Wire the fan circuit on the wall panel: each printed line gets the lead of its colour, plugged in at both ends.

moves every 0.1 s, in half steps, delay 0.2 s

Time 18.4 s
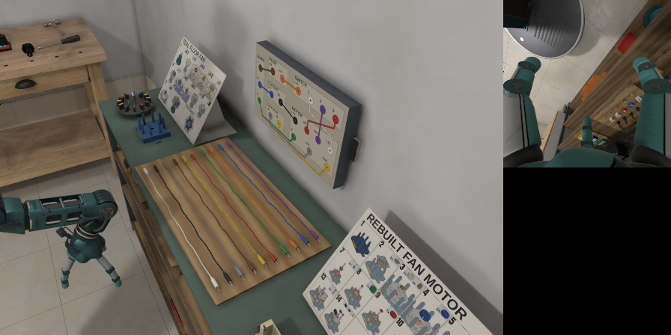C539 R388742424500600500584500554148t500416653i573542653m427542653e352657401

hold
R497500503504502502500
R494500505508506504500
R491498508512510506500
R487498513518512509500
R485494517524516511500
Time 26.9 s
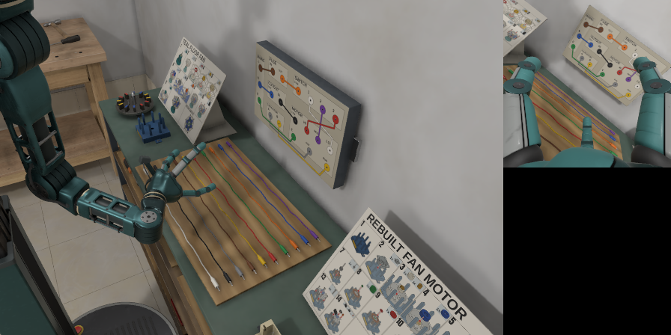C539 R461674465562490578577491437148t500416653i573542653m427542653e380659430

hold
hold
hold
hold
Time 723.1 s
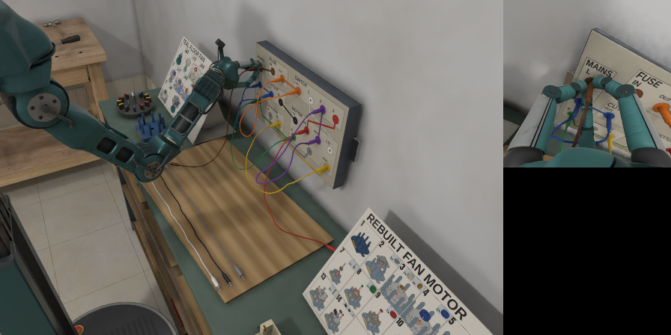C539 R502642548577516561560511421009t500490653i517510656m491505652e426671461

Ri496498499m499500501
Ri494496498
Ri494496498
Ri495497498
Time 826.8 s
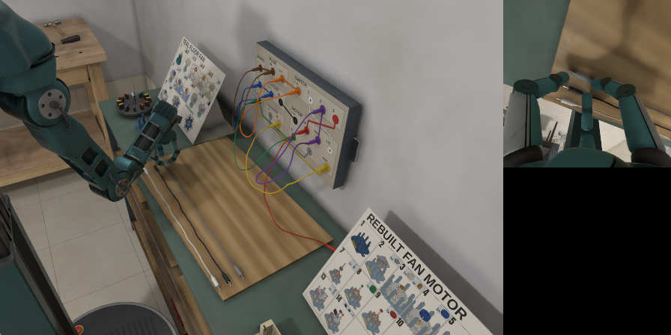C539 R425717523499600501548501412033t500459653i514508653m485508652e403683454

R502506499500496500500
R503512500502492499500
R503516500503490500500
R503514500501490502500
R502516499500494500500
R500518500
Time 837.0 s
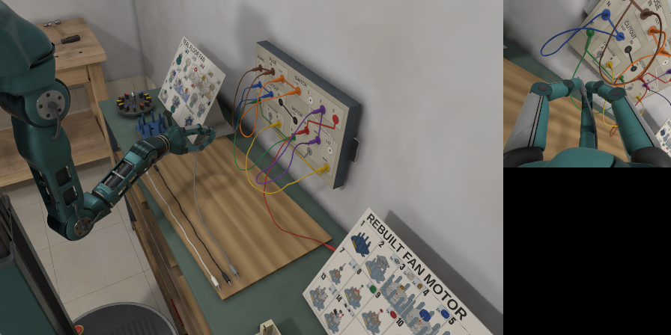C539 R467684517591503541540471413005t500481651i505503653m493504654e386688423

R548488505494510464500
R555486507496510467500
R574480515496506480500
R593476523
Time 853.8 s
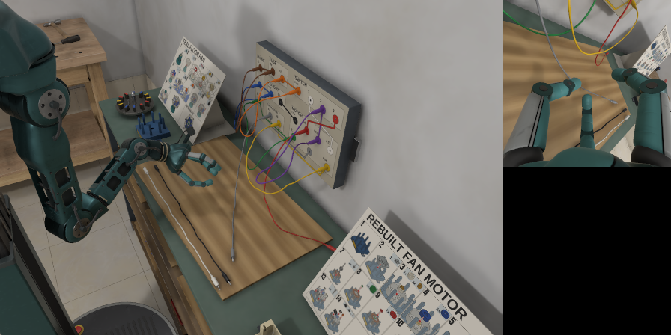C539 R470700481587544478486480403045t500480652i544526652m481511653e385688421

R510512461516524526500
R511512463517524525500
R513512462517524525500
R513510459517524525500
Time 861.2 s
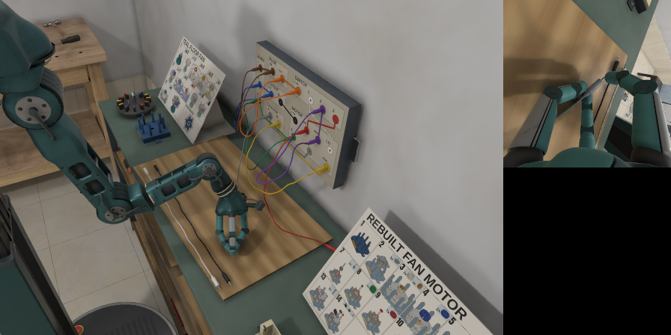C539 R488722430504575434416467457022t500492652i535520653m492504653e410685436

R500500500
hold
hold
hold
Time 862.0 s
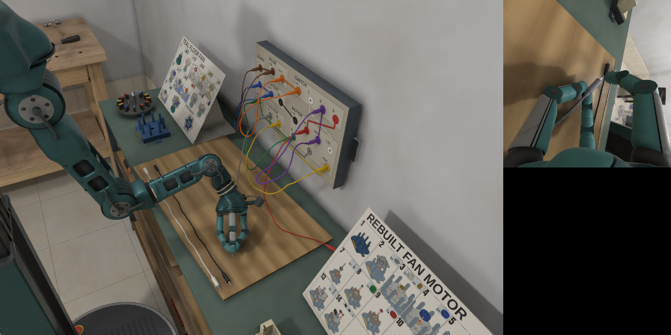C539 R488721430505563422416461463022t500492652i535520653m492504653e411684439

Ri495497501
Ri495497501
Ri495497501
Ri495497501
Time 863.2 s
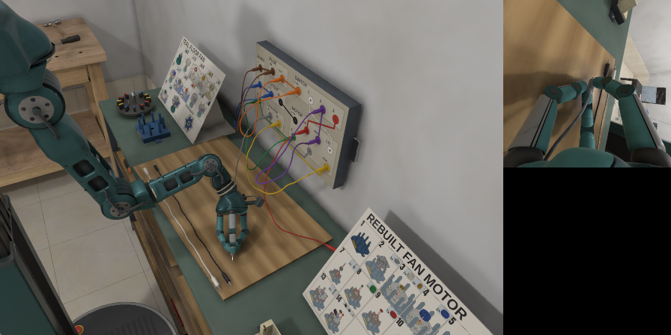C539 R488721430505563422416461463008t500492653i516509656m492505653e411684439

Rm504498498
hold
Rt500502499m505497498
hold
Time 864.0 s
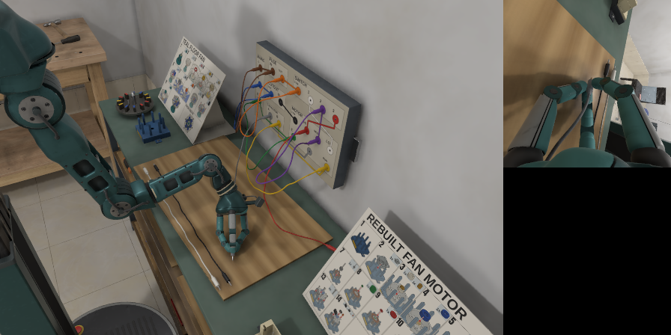C539 R488721430505563422416461463007t500491653i515509655m492504653e411684439

R495482497
R492472496
R491470495
R495482497
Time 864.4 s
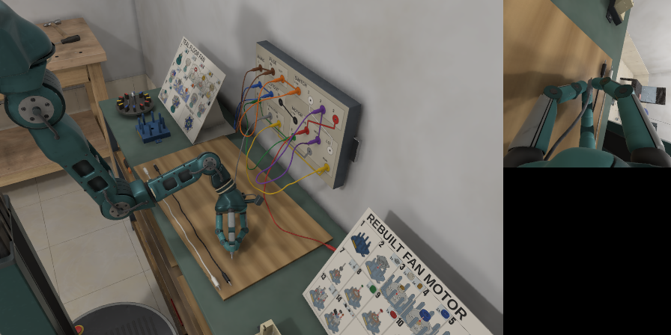C539 R487719429505563422416461463007t500491653i515509655m492504653e411684439

hold
R500500500
hold
hold
R494498515498498501500
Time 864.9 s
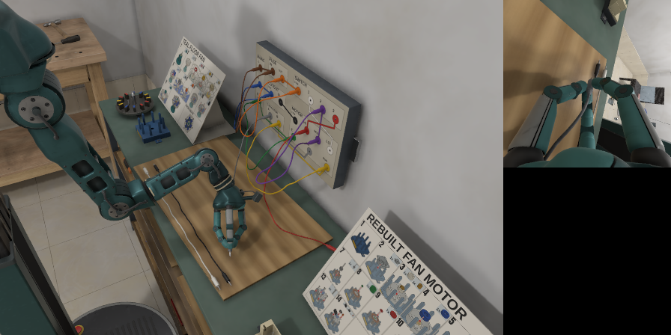C539 R486715429505563422416461463007t500491653i515509655m492504653e410684438

R488496530500494503500
R486494540500486510500
R486492540501478514500
R487488541504472517500
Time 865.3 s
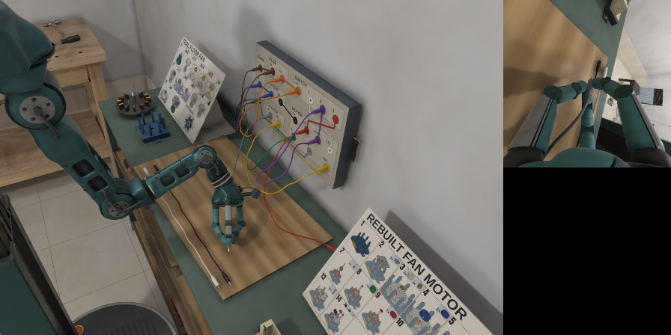C539 R485715433506563422417460461007t500491653i515509655m492504653e410684439

R489484540504468517500
R490480539504466517500
R492480538504464517500
R494478533506464513500
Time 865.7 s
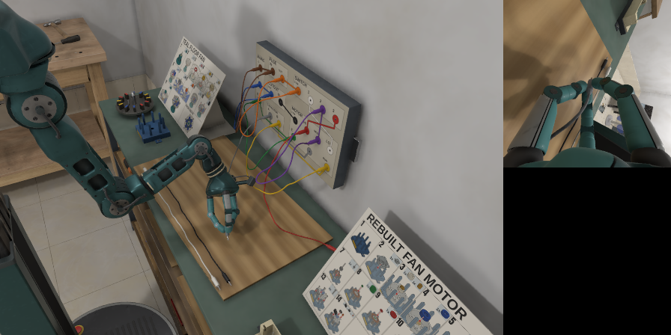C539 R483712442515566426433451444007t500491653i515509655m492504653e409684440

R497476531506464511500
R498476530506464511500
R500476528506464508500
R503476526508464504500
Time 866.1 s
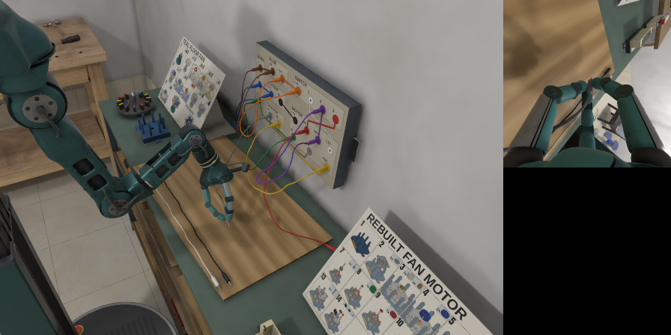C539 R482707449527570434455449427007t500491653i515509655m492504653e408685441

R503476523508462504500
R505476522510462502500
R505476522510462500500
R508476522510464497500
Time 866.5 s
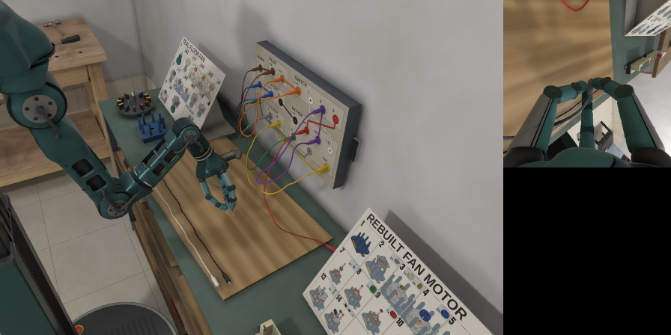C539 R483702455541575448479452415007t500491653i515509655m492504653e408685440

R511478520511464494500
R512478518511464494500
R514478517511464491500
R515478516511466488500
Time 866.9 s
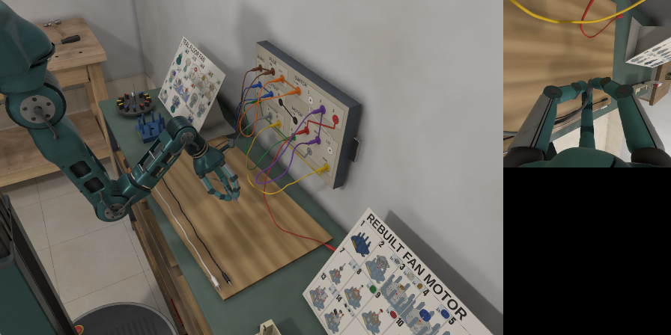C539 R485698460556576467502459409007t500491653i515509655m492504653e407685438

R515478516513466487500
R518478516513466484500
R521480514513468481500
R523482512515470480500
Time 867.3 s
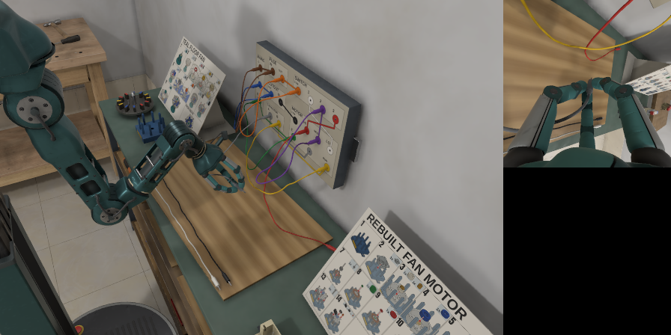C539 R489693464568573489522466409007t500491653i515509655m492504653e406686435

R523480512515470480500
R524482511514472479500
R527484511514474476500
R530484512514474473500
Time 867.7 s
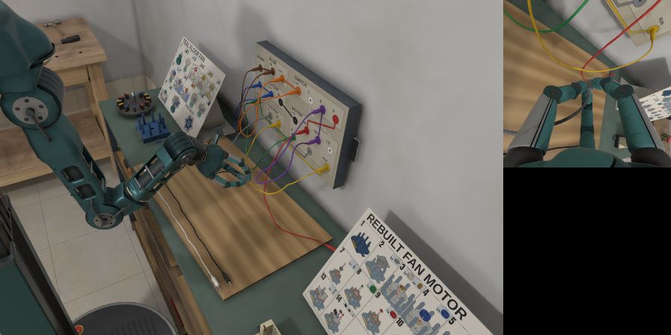C539 R494688468577562512538470412007t500491653i515509655m492504653e405686432

R532484510514476473500
R534486511514478473500
R537486511515478470500
R540486511516480469500
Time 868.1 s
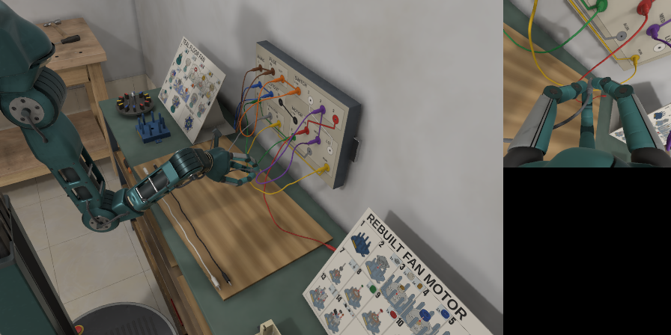C539 R501685470584544532547470417007t500491653i515509655m492504653e404687430

R544486510516482469500
R554486513513486471500
R565486514511490476500
R572488516506494485500
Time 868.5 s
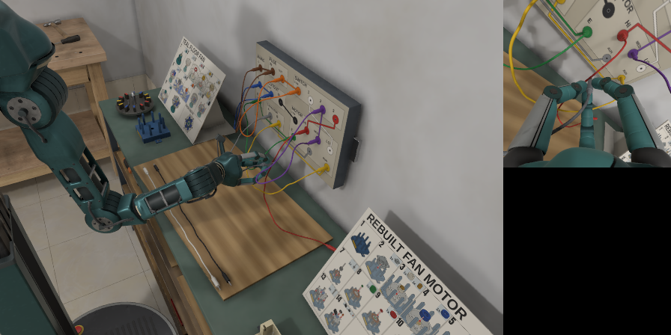C539 R510681473585521548552468421007t500491653i515509655m492504653e407686429

R574488518
R559490516
R543494512
R521498506
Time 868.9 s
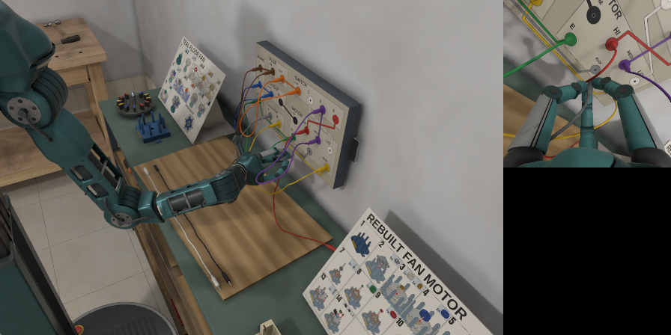C539 R525678476585511551552466422007t500491653i515509655m492504653e419682429

hold
R500500500
hold
hold
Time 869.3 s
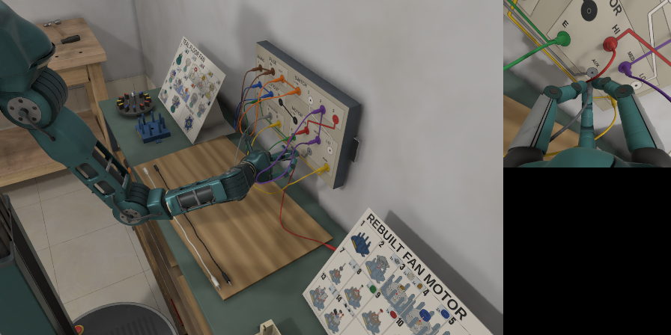C539 R529678477585512551552466422007t500491653i515509655m492504653e425680430

hold
hold
hold
R512498508500498500500
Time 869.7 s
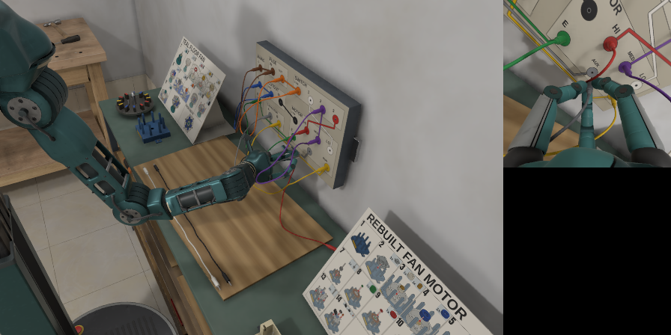C539 R529678477585512551552466422007t500491653i515509655m492504653e425680430

R523498515498498501500
R525498515
R519500511
R512502506
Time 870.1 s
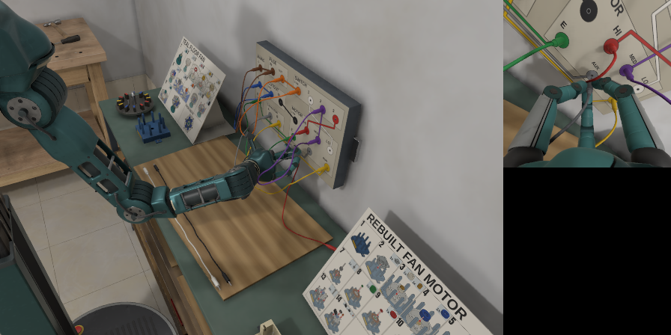C539 R532677479585512552553466422007t500491653i515509655m492504653e428678430

R510502502
R508502504
R509500505
R507498505
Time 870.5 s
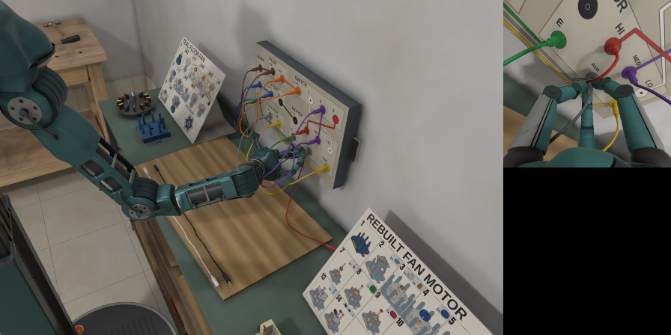C539 R535678480585513552553466422007t500491653i515509655m492504653e430677431

hold
R503500503
hold
hold
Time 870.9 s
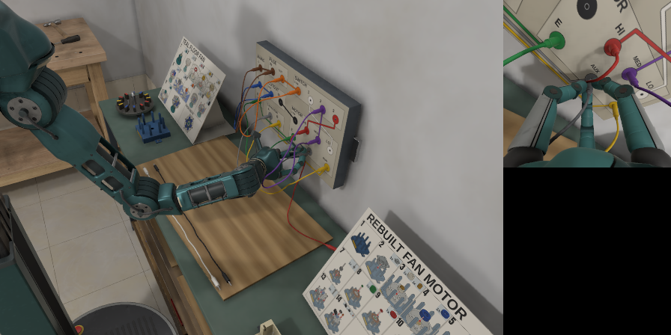C539 R536678480585513552553466422006t500491653i515508655m492504653e431676431

hold
hold
hold
R508500504t500501500m500500499
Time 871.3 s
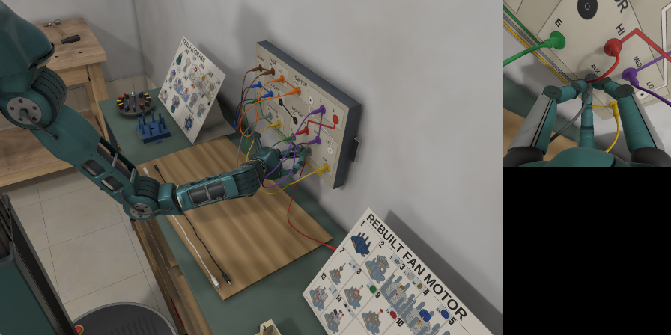C539 R536678481585512552553466422006t500491653i515508655m492504653e431676431

R513500507m501500499
R516500510
R516502510t500503499m504498498
R516502510t500504497m506497497
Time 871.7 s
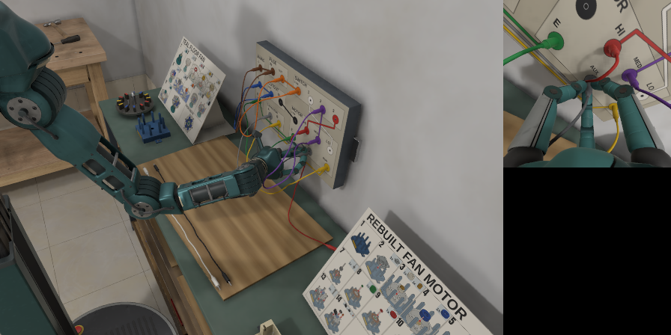C539 R537677481585512552553465422007t500490653i513508654m491505653e432676432

R516502510t500505497m508495497
R517502512
R519502511
R519504511
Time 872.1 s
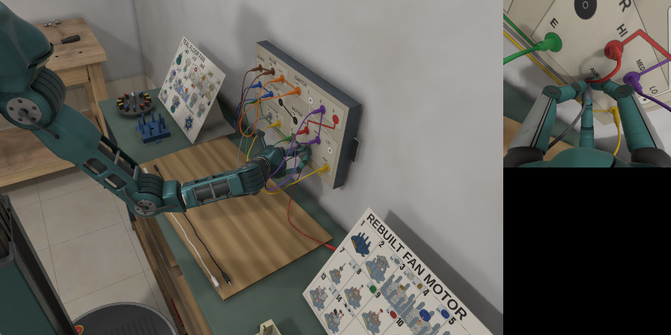C539 R539678482585512552553466422006t500491652i513508654m491505653e434674432

R519504511t500501500m503498498
Rt500501501m504498497
Rm505497496
Rt500503500i496498499m508496494
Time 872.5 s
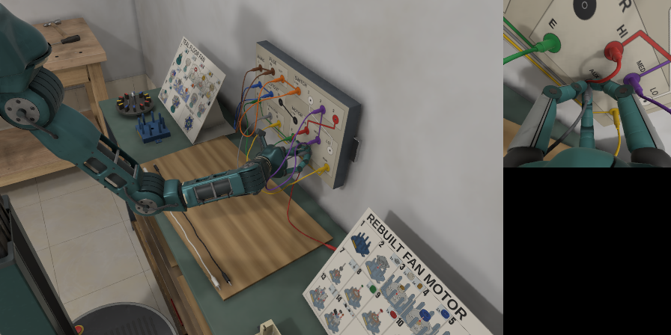C539 R539677483585512552553465422006t500491653i512507653m491505654e436674433

Rt500504499m510494494
Rt500504498m512493494
hold
hold
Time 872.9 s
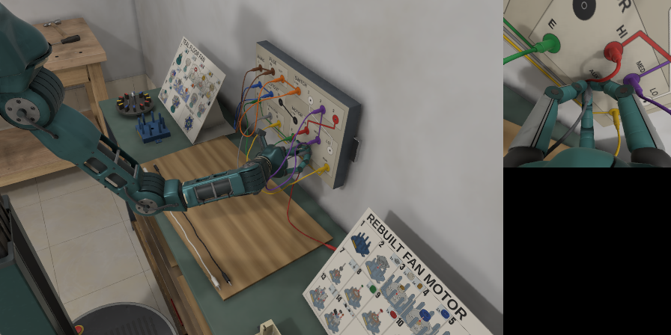C539 R539677483585512552553465422006t500491654i512507652m491505652e436674433

R508504504
R500504500t500501499m502499499
R497502497t500501498m503498499
R495502497t500502497m505497498
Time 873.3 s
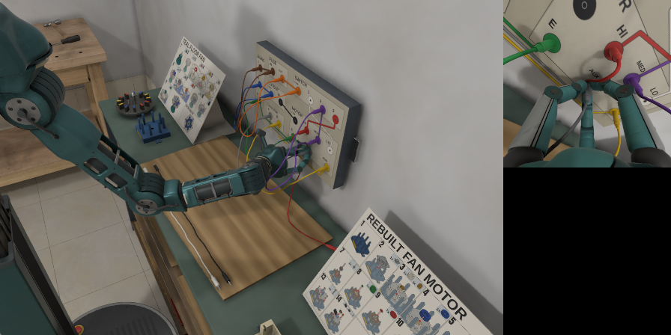C539 R539677483585512552553465422006t500491653i513507653m491505653e435674433

Rt500503497m507496497
Rt500504497m510495495
Rt500505499i496497499m511494494
hold
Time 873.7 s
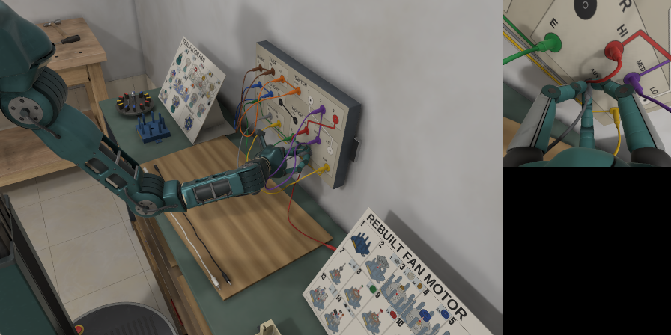C539 R539678482585512552553466422007t500491651i514508654m491505654e434675432

hold
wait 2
Rt500496500i495497497m498501499
R499500498t500490500i499499497m492504499
R493500495503502497500t500489500m491505499
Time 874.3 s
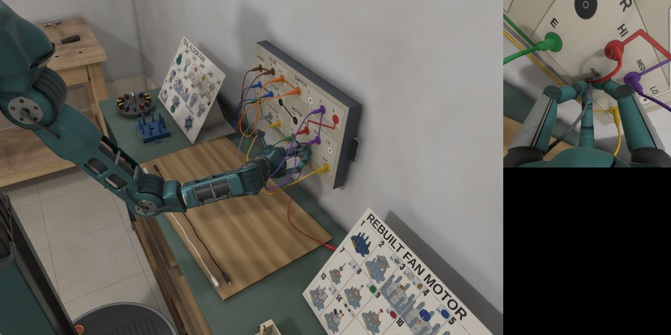C539 R539678482585512552553466422006t500492652i515508655m492505653e434675432

R488500492505502493500t500493500i500500497m493504499
R484498490507504489500t500499500m498501500
R480496488507506487500t500502500
R481498489506504488500i501500501
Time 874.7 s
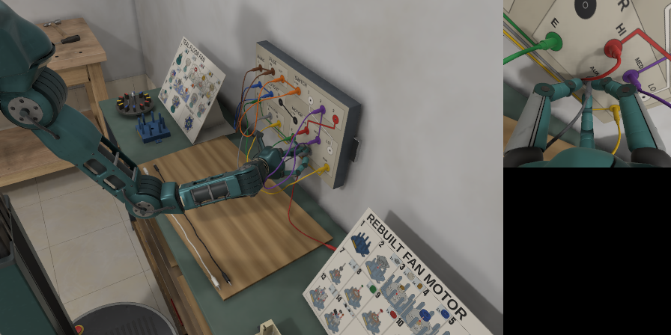C539 R537678481585510551551466421019t500481652i514508652m484509652e432676432

R485498491505504491500m501499500
hold
R497498500
hold
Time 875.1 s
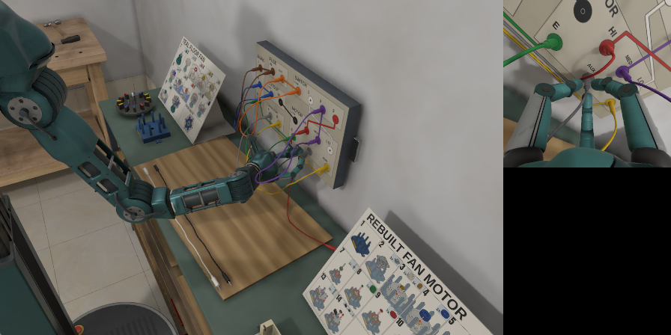C539 R534677479587501549546465418018t500483652i515508652m485509652e426679431

hold
hold
hold
hold
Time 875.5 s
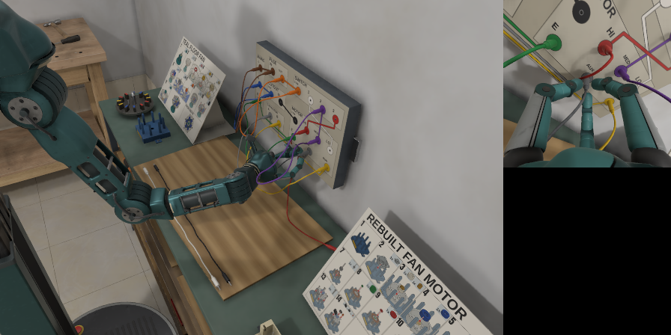C539 R533677479588500548545465418017t500483652i515508652m485509652e426679431

hold
Rt500501500
Rt500505500i496498500m504498500
hold
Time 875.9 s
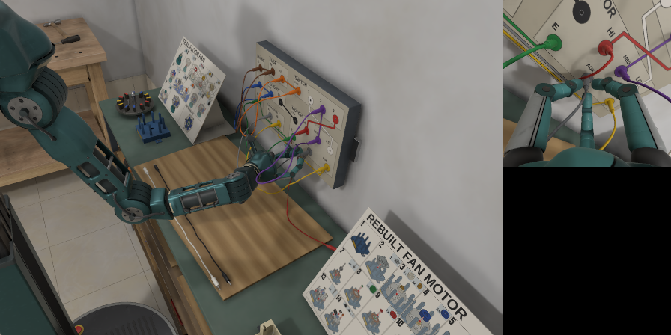C539 R533677479588500548545465418017t500483652i515508652m485509652e426679431

Rt500505500i496498500m504498500
Rt500503500i496498500m504498500
Rt500507497i492495496m508495496
R505500503t500515492i481489488m518489488
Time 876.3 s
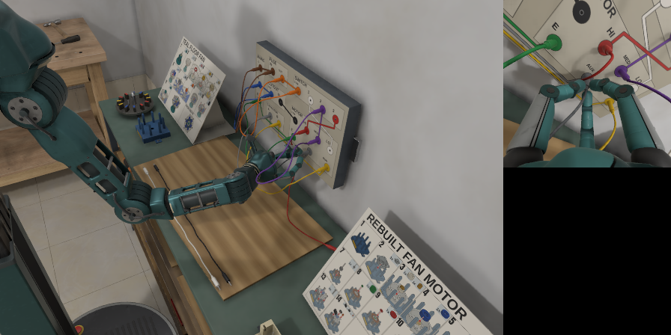C539 R533677479588500548545465418008t500488653i511506652m489506652e426679431

R509500505t500511494i488493492m513492492
R515500509i490494494m511493493
R520500512t500512494i487493492m514492491
R525500515t500514493i485491490m517490489
